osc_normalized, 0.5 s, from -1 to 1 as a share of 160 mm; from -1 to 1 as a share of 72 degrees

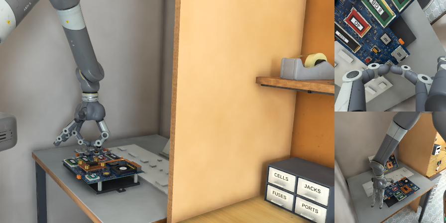R 567 -1 62, 0 0 -100, -26 97 0, 1, tips 0 -14 158, 30 121 160, 0 10 160, -30 122 159. Base. Camera -464 -777 437, 90 40 -18, 41 -91 4

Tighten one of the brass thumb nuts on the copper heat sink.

[0.001, 0.004, 0.196, 0.000, 0.000, 0.000, 0.91, 0.000, 0.000, 0.000, 0.000, 0.006, -0.005, 0.000, 0.000, 0.000, 0.000, 0.007, 0.000, 0.000, 0.000, 0.000]
